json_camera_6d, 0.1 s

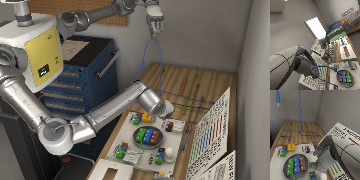R 99 123 1180, -19 62 76, 80 -35 49, 14, tips 15 29 134, 17 72 136, 7 47 81, -11 43 71. L 86 -237 1236, 7 94 33, -21 -31 93, 0, tips 19 -46 123, 19 -59 125, 7 -48 68, -11 -46 60. Base. Camera 966, -3 -83 -56
{"right": {"position": [0.099, 0.123, 1.180], "rotation": [-0.572, -0.701, 0.427, 0.797, -0.352, 0.491], "gripper": 0.014, "thumb": [0.015, 0.029, 0.134], "index": [0.017, 0.072, 0.136], "middle": [0.007, 0.047, 0.081], "ring": [-0.011, 0.043, 0.071]}, "left": {"position": [0.086, -0.237, 1.236], "rotation": [-0.975, 0.133, -0.177, -0.210, -0.308, 0.928], "gripper": 0.000, "thumb": [0.019, -0.046, 0.123], "index": [0.019, -0.059, 0.125], "middle": [0.007, -0.048, 0.068], "ring": [-0.011, -0.046, 0.060]}, "base": [0.000, 0.000, 0.000]}

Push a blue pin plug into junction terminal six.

{"right": {"position": [0.106, 0.120, 1.185], "rotation": [-0.572, -0.698, 0.432, 0.799, -0.356, 0.484], "gripper": 0.014, "thumb": [0.015, 0.029, 0.134], "index": [0.016, 0.072, 0.136], "middle": [0.007, 0.047, 0.080], "ring": [-0.011, 0.043, 0.071]}, "left": {"position": [0.070, -0.208, 1.188], "rotation": [-0.993, 0.075, -0.091, -0.109, -0.290, 0.951], "gripper": 0.000, "thumb": [0.021, -0.063, 0.115], "index": [0.023, -0.043, 0.115], "middle": [0.007, -0.048, 0.067], "ring": [-0.011, -0.046, 0.060]}, "base": [0.000, 0.000, 0.000]}
